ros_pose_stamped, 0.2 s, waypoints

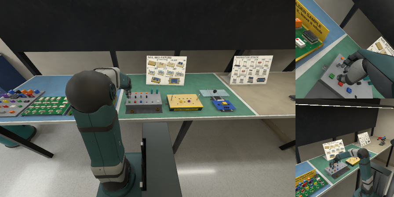R 77 -516 121, 0 0 -100, 0 -100 0, 24, tips 15 27 124, 21 66 125, 4 66 125. Base. Head -92 43. Camera -62 90 648, -2 -73 -68, -100 3 0
pose: {position: {x: 0.0769, y: -0.5157, z: 0.1209}, orientation: {x: -1.000, y: -0.001, z: 0.000, w: 0.002}}
gripper: {position: 0.0242}
thumb: {thumb_x: 0.0148, thumb_y: 0.0269, thumb_z: 0.1245}
index: {index_x: 0.0214, index_y: 0.0661, index_z: 0.1254}
middle: {middle_x: 0.0040, middle_y: 0.0662, middle_z: 0.1250}
base: {forward: 0.0000, left: 0.0000, turn_left: 0.000}
head: {pan: -1.600, tilt: 0.752}

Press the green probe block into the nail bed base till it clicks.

pose: {position: {x: 0.0799, y: -0.5149, z: 0.0818}, orientation: {x: -1.000, y: -0.003, z: 0.000, w: 0.002}}
gripper: {position: 0.0246}
thumb: {thumb_x: 0.0149, thumb_y: 0.0272, thumb_z: 0.1246}
middle: {middle_x: 0.0040, middle_y: 0.0661, middle_z: 0.1251}
base: {forward: 0.0002, left: 0.0000, turn_left: 0.000}
